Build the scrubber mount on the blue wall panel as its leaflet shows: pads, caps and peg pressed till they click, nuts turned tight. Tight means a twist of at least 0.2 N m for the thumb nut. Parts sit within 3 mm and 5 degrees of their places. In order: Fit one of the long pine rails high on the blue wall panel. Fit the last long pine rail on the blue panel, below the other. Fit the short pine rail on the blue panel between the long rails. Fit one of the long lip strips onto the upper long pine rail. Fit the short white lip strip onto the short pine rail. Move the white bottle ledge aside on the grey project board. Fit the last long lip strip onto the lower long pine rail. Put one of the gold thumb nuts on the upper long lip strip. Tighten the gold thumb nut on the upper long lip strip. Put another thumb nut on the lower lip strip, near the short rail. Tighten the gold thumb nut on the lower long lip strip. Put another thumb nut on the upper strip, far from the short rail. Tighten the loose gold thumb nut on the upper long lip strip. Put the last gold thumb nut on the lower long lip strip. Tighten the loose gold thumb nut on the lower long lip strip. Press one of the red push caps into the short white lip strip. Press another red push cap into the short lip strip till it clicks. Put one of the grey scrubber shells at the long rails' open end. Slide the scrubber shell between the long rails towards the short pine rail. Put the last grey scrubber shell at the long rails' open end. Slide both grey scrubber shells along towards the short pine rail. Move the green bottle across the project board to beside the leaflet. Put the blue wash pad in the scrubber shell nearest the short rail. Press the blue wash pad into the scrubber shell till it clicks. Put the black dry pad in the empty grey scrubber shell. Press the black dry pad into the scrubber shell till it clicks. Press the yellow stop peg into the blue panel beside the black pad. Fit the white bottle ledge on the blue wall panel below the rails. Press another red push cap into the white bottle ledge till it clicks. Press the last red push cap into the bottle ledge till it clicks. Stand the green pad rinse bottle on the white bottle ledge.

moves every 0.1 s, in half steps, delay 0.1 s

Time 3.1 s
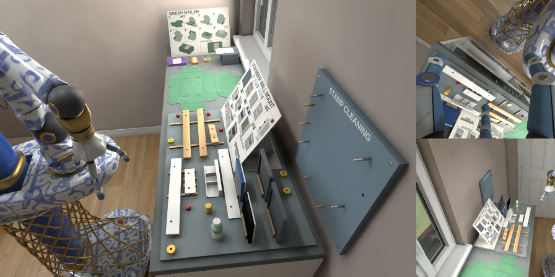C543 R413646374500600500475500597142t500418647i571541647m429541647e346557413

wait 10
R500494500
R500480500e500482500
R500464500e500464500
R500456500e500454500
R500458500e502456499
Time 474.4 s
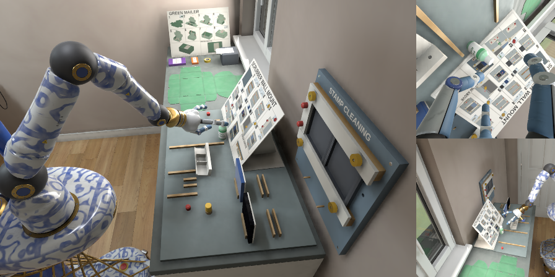C543 R491668452569556546547417531099t500489647i570540647m430540647e418567388

R498492393504526489500
R503502391504524489500
R509510391504524489500
R513516393504524489500
R517520395502524490500
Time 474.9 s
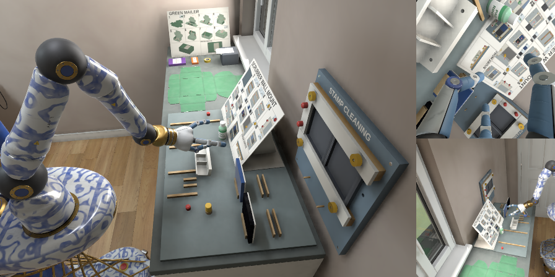C543 R491668423582547532544412518099t500489647i570540647m431540647e415563382

R524526397502526490500
R531532402502526490500
R538542414502526490500
R545546432502524490500
R543542462502516493500
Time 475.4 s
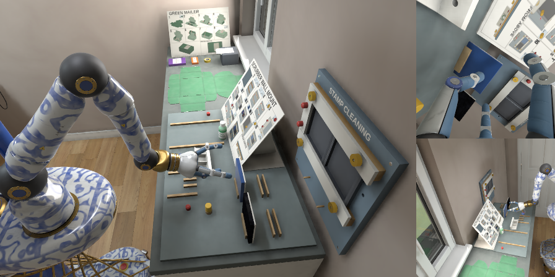C543 R501677396592538512538408505099t500489647i570540647m431540647e429573379

R537532485500508497500
R522516498500504500500
hold
hold
R498500501
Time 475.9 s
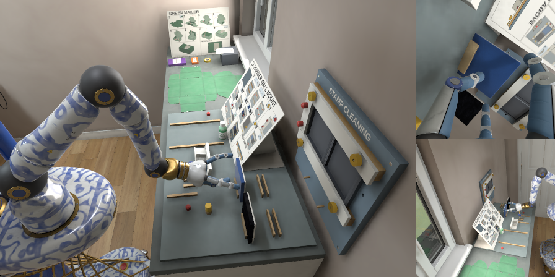C543 R506682394592537508537407504099t500489647i570540647m431540647e433578380

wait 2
R515506503
R529514504e517520496
R531514503500502500500e517520496
R521508501
R508504501
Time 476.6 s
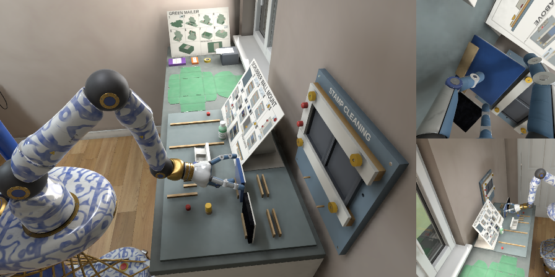C543 R510684395593537507537407503099t500489647i570540647m431540647e435581380

R503500500
hold
hold
R500500500i496498500m504498500
Ri488493503m512493503
Ri488493503m512493503
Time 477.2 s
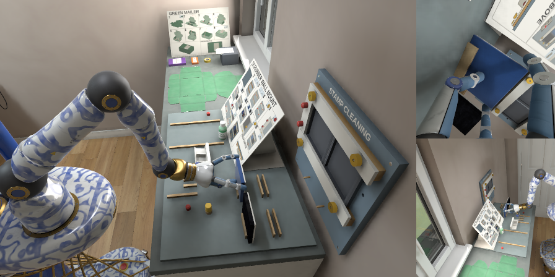C543 R512684395593537507537407503092t500489647i566538648m435538648e436582380

Ri488493502m512493502
Ri487493502m514492502
Ri486493502m518490502
Rm522489503
Rm523490503
Rm522491502
Ri485495502
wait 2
R498486501
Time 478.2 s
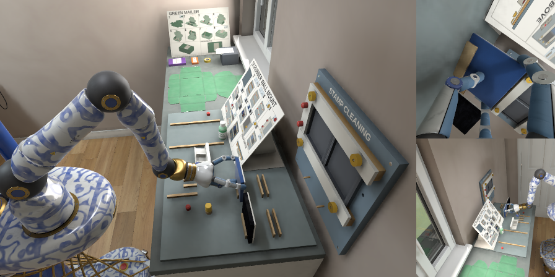C543 R512684395593537507537407503085t500488647i563533648m440533649e436582380

R498466501
R501450502502500499500
R504440499
R513426494500500497500
R524410491501502494500
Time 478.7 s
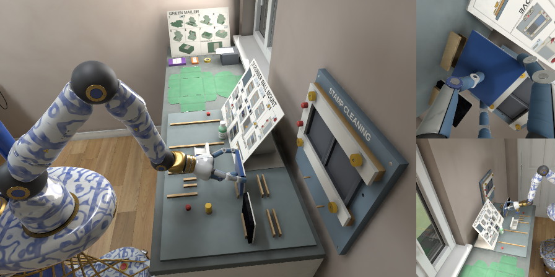C543 R513671395593536507536407503083t500488647i564531648m441528649e428571377

R535404486499504493500
R545404486499504493500
R554408484499502493500
R558410483501502492500
R564414481501504492500
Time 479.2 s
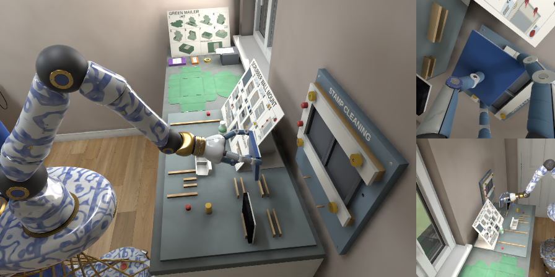C543 R524648392595531505531405502083t500488647i564531648m441528649e419563373

R568418482501504492500
R574426486501502492500
R579432486499502493500
R585444487501504494500
R585458493502504493500
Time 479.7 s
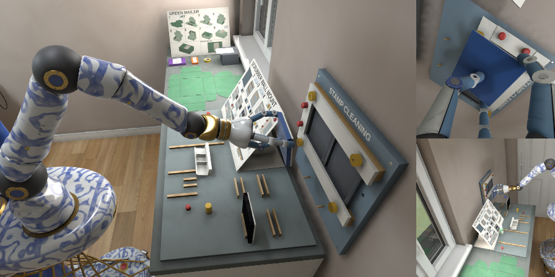C543 R544628387597524502524403501083t500488647i564531648m441528649e419562371

R570478500
R551492502
R527500504
R508502501
hold
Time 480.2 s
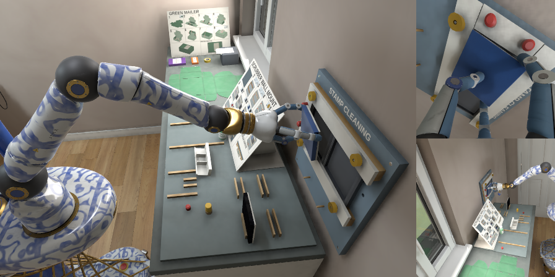C543 R558624387597522501522403500083t500488647i564531648m442528649e427569373

hold
R506498498495500504500
R510496497494500508500
R512496498
R508498501
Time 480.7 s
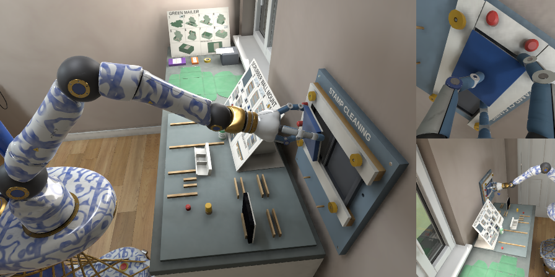C543 R559624387597525501525403503083t500488647i564531648m442528649e427570374

R507498502498500501500
R504500505
Rt500500499
R504502505i484499502
R505502503500498500500
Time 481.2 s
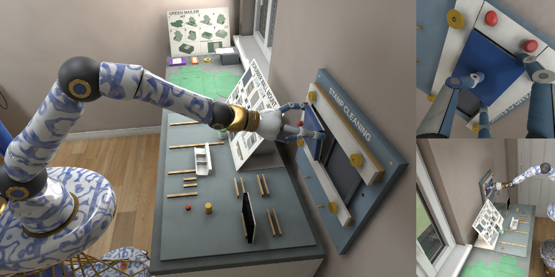C543 R560623387597526501526403503082t500488646i564530648m441528649e427570374

R506502501500494500500
R506502495501492502500
R506502495501494502500
R505500496
R506500498
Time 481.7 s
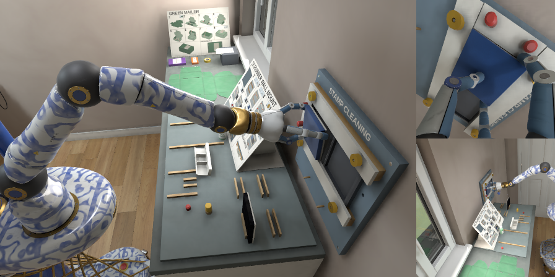C543 R561623387596526507525403504082t500488646i565530647m442528649e429570369

R506500498498500501500
R506500501
R506500501500502500500
hold
hold
R500502500t500500501
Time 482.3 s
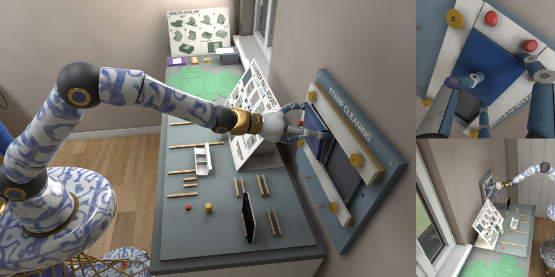C543 R561623387596526508525403505082t500488646i565530647m443527649e429570368

R494502499501504502500t500500502
R489500499501506502500
R486498499t500499502
R492498499
R497500500t500499499
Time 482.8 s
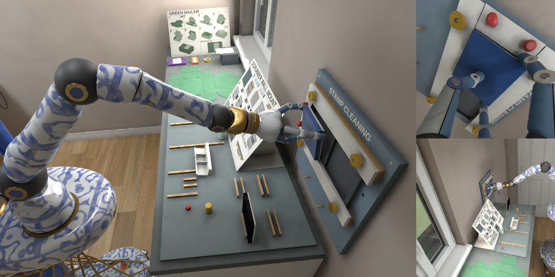C543 R559623387596526505526403504082t500488648i565531647m442527649e427569370

hold
hold
R500500497498506504500
R503498497498510507500
R505494503498508504500
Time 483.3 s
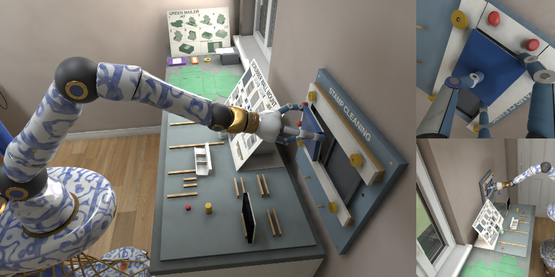C543 R559624386596529502529404504083t500487647i565531647m442527649e427569374

R507496502498506501500
R506498501
R507500502t500502500
R505502503t500502499i483500503
R505502503t500503499
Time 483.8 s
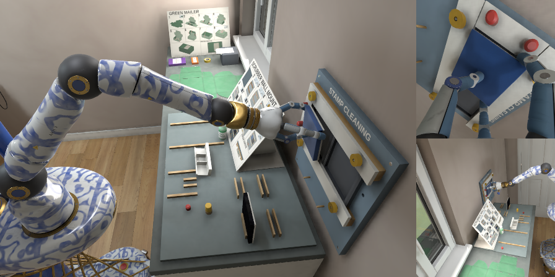C543 R559623387596529500529404504082t500488647i565530647m442527649e426570376

R507502502500498503500
R509502498500494503500m519497501
R509502495500494500500t500500499
R509502495500496500500
R507502496
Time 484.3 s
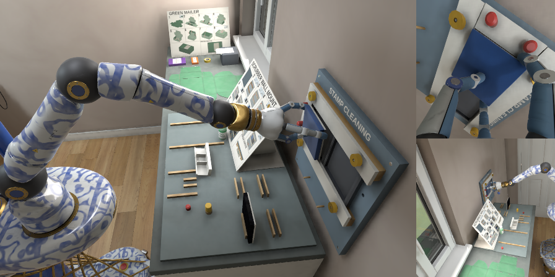C543 R560623387596529505529404505081t500490645i565530647m443527649e428570371

R507502496
R509502498t500498502
Rt500497503
R509502498t500498502
Rt500499501
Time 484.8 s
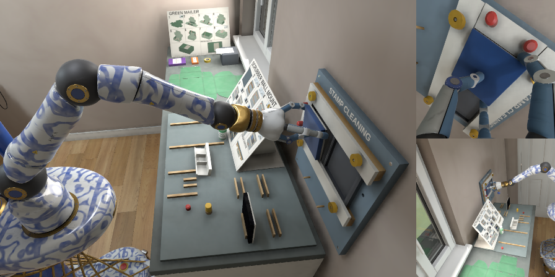C543 R561623387595529506529404506083t500487648i566530647m443527649e428570370

Rt500500499
Rt500501499
Rt500502498
R502502499t500503498
R496502498t500503498i483501503
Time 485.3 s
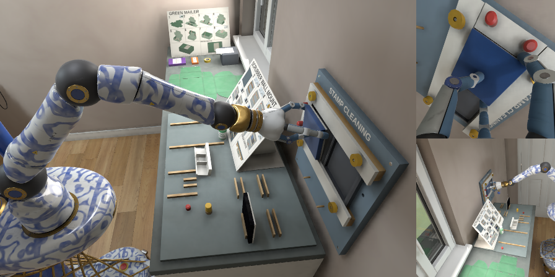C543 R561623387595529506529404506081t500489646i566530647m443527649e428570370

R490502498
R489500496t500498502
R492498499500504500500t500498502i483497503
R497500500m518498501
hold
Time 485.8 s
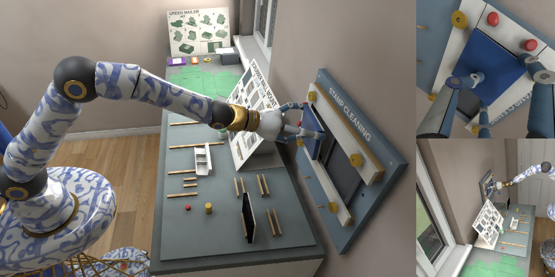C543 R559623387596529504529404505082t500489647i565532647m443527649e426569372

Ri483496503
hold
R502500499499504498500
R503500497497506497500
R506500498497504497500
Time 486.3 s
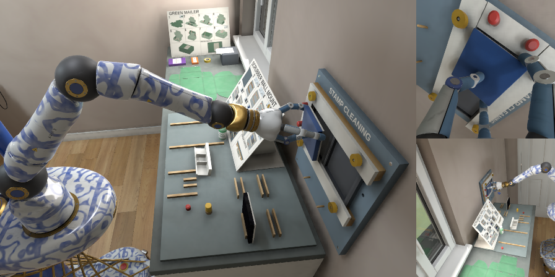C543 R559623386596529501528404505082t500488647i565532647m443527649e427569374

R507500499
hold
R505500503500502500500
R504500505
R504500505t500500499i483498503
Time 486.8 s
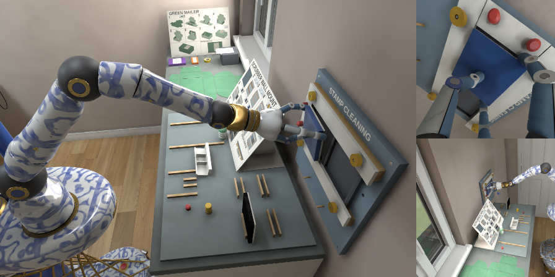C543 R560623386596527501527404505082t500488647i565531647m443527649e427570374

R505502503500498500500
R508502501500494500500i484499503
R507502496498494501500
R507502496500494503500
R507500496
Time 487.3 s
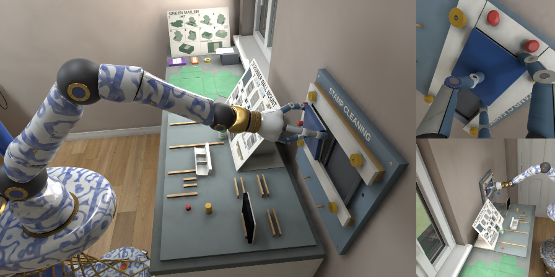C543 R561623387596528506527404507082t500488646i565532647m443527649e428570370

R507500496
hold
R507502499500502500500
hold
Rt500500501
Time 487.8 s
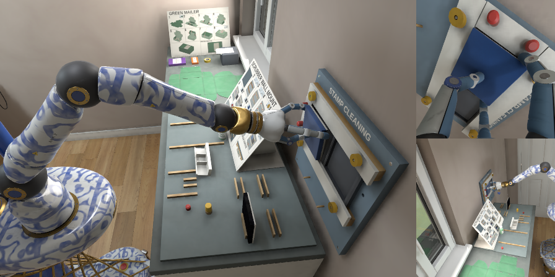C543 R561623387596527507527404507082t500488646i566531647m443527650e429570369

hold
hold
hold
R502502499
R494502499
R489500499500506500500
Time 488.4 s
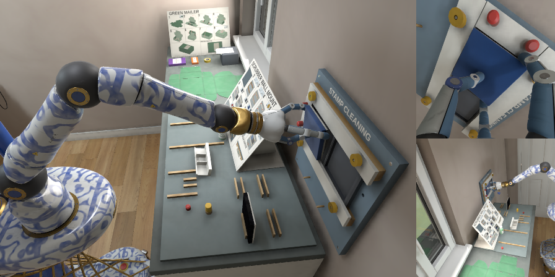C543 R561623386596527507527404507082t500488647i566532647m443527650e428570369

R486498499500506500500
Ri483497503
hold
hold
hold
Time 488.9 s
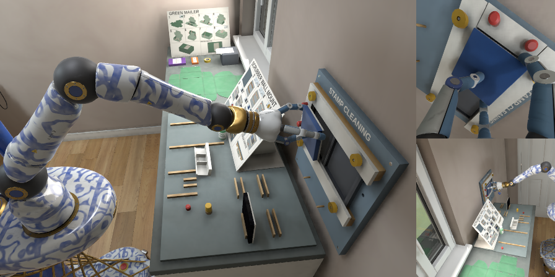C543 R559623386596527505527404506082t500488647i566532647m443527650e427569371

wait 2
R497500500500502497500
R497502500501506494500
R497502500499506493500
R499502498499506493500
R502500499
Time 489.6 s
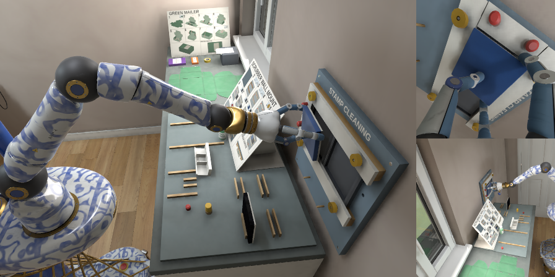C543 R559624386597524502524403506082t500488647i566532647m443527650e427569372

R507500502
R505500503
hold
R498498504
hold
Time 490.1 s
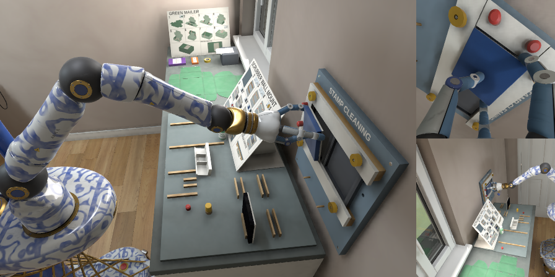C543 R559624386597523500523403505082t500488647i566532647m443527650e428570374

R501500502500496500500
R503500497500492500500
R503500495500492500500
R503498495500494500500
R503498497500496500500
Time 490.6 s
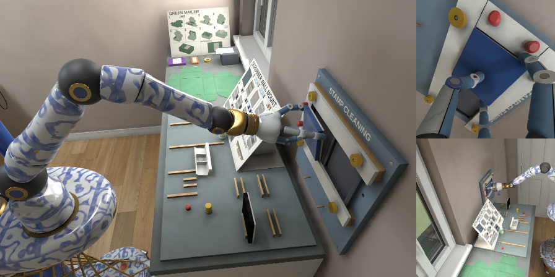C543 R560624386597523504522403506082t500488647i566532647m443527650e428570371

R503500497
R504500499
hold
hold
R500498500
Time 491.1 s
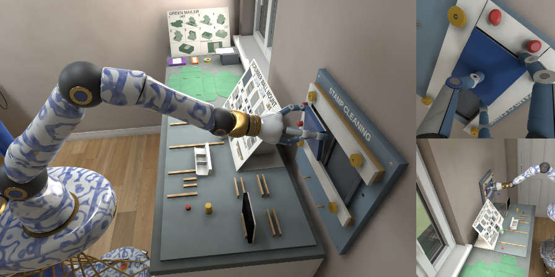C543 R561624386597523506522403507082t500488647i566532647m443527650e429570369

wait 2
Ri502501500m492504500
Ri504502500
Ri505503500m492505500
Rm492505499
Ri499500500
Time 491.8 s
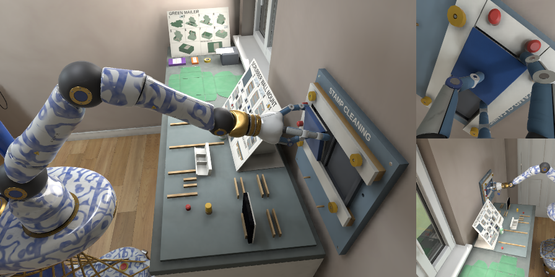C543 R561624386597523506522403507092t500488647i570534647m435531650e429570370

Ri497498500m498501499
hold
hold
hold
R501502502504498492500
R504504505506498485500
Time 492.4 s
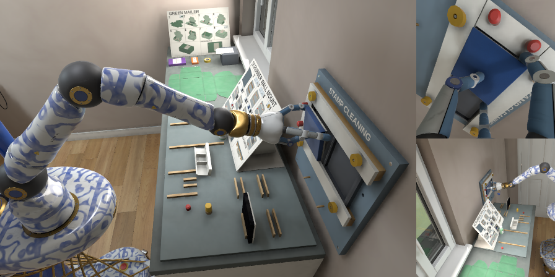C543 R561624386597522506522403506093t500488647i568533647m432533649e429570370

R508504506508498478500i500501500m500501500
R509504508510498471500
R508506504507498468500i499502500m501502500
R507508502505498468500i499502500m501502499
R507504502503500472500i499502500
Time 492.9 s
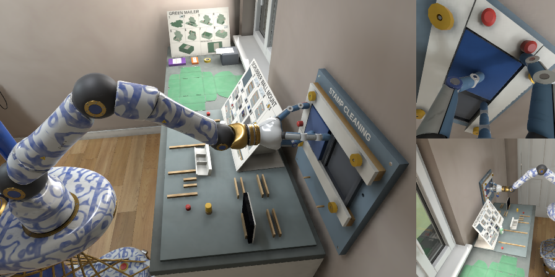C543 R563625388600496508496400500092t500489646i567535647m433535649e436578367

R508502501502500480500t500499500
R508500501501500489500t500497501
Rt500495502
Rt500493503
Rt500492504
R506498501t500491505
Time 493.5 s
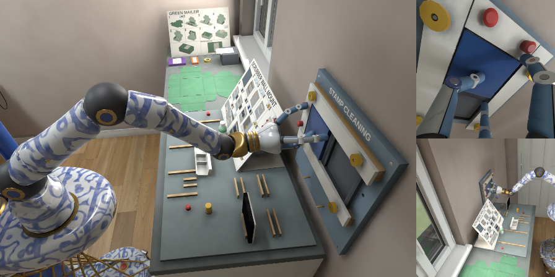C543 R563625388599487508487401499092t500489645i566536647m433536648e439582368

R489498499t500490506
R472500497
R447504492500498503500t500496502
R429510486498498507500t500505497i500501499m500501499
R416522476497498513500t500507496i500502499m501502499
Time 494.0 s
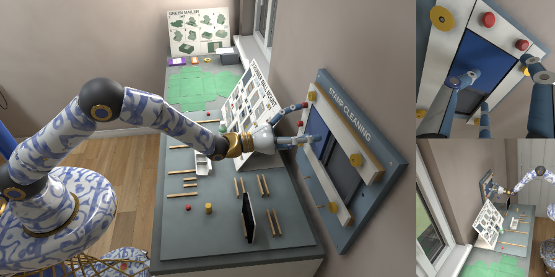C543 R555625387599489509489401499098t500480651i566536647m433536648e434575366

R411536470499498514500t500507496
R410546463500496516500
R413552460498496517500i500501500m500501500
R416556458498498517500e476478473
R420562457498498517500
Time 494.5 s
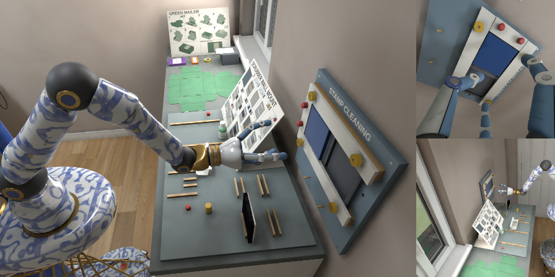C543 R531636378599502511502400500094t500488647i566538646m434538647e425566361

R425566456498498520500
R428568456498500520500
R431572454498500520500
R436578454498500520500
R443584456498502520500
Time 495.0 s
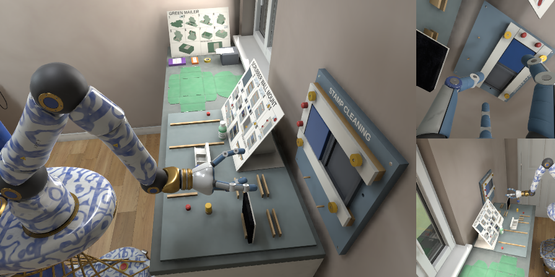C543 R514652368598517512517401502094t500488647i566538646m434538647e424565356

R454586457498502520500
R476590465497502521500
R500588472497504521500
R519568485497502515500
R526542497
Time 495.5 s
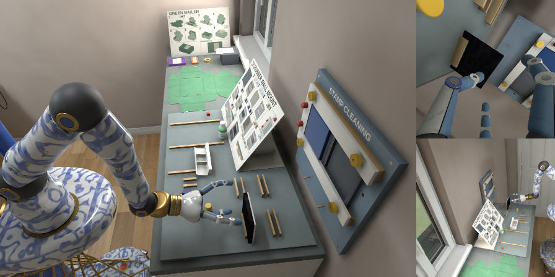C543 R505676358594534510534406503094t500488647i566538646m434538647e433574352

R518518500
R507504502
hold
hold
R517506502500504500500
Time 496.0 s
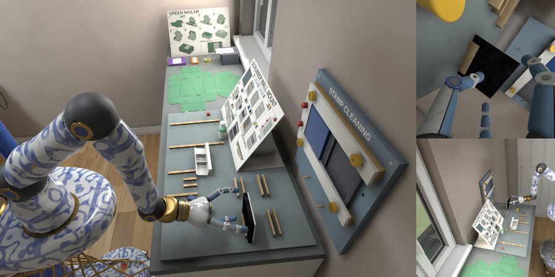C543 R508682357593537509537407504094t500488647i566538646m434538647e436578352

R532512505498506501500
R532512505500506503500
R523506502
R510502500
R503502500
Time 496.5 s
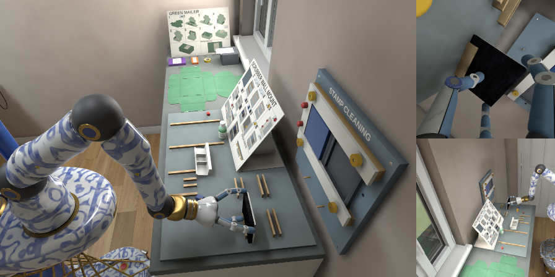C543 R514684358592538506538407502094t500488647i566538646m434538647e438580353

hold
hold
Ri493496500m507496500
Ri485491503m514492503
Ri485491502m514492502
Ri479489502m521488502
